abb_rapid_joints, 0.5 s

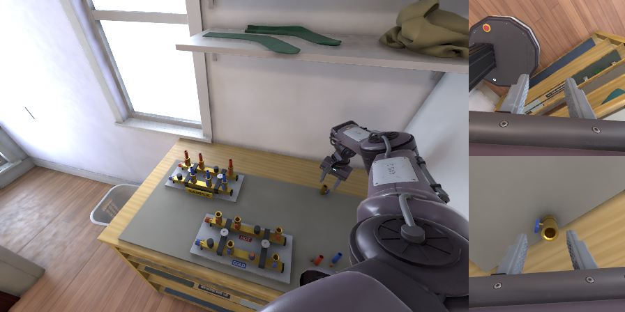R joints 64 69 -103 31 -60 26 -41, 346 -721 91, 0 0 -100, 98 18 0, 50. L joints 100 55 -121 135 -69 -12 74, 308 196 184, 0 0 -100, 100 -4 0, 46. Torso joints 855. Base. Camera 124 -50 763, 61 -43 -67, -57 -82 0
T_ROB_R: MoveAbsJ [64.1,68.8,-102.9,30.5,-60.4,25.6,-40.5], vmax, fine, tool0;
T_ROB_R: g_MoveTo 49.7;
T_ROB_L: MoveAbsJ [100.0,55.3,-120.8,134.9,-69.4,-11.7,73.8], vmax, fine, tool0;
T_ROB_L: g_MoveTo 45.6;
Set_torso [855.3];
Set_base [0.0,0.0,0.0];

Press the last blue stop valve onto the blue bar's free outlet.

T_ROB_R: MoveAbsJ [56.5,58.1,-112.3,16.2,-50.3,39.6,-15.9], vmax, fine, tool0;
T_ROB_L: MoveAbsJ [99.9,55.3,-120.9,135.0,-69.3,-11.8,73.8], vmax, fine, tool0;
Set_base [0.1,0.0,0.0];
